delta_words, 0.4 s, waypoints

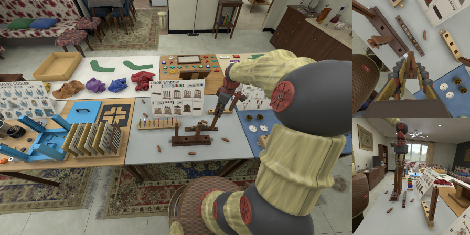R 256 632 494, 0 100 1, 52 -1 85, 23. Base. Camera 915, 0 81 58, 100 0 0

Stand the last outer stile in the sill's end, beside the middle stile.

R left 34 down 15 near 44 ccw 31 close 23 B500500500
